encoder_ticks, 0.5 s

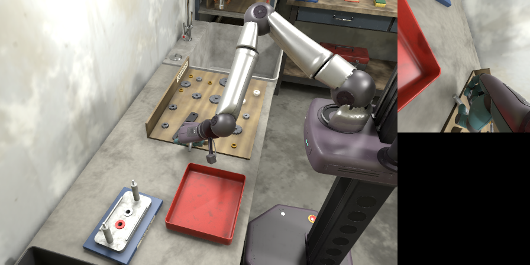R joints 29 71 53 114 47 -72 -95, 537 20 886, 5 -49 -87, 100 10 1, 11, tips 18 29 106, 18 65 108, 7 44 74, -10 40 66, -22 39 60. Torso joints 771. Base. Camera 357 810 1697, 13 -72 -68, -98 -20 1
2382,2857,2656,3342,2587,1231,972,11,18,29,106,18,65,108,7,44,74,-10,40,66,-22,39,60,771,0,0,2048

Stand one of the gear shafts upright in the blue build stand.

2374,2871,2643,3334,2575,1232,978,11,18,29,106,18,65,108,7,44,74,-10,40,66,-21,40,59,771,0,0,2048
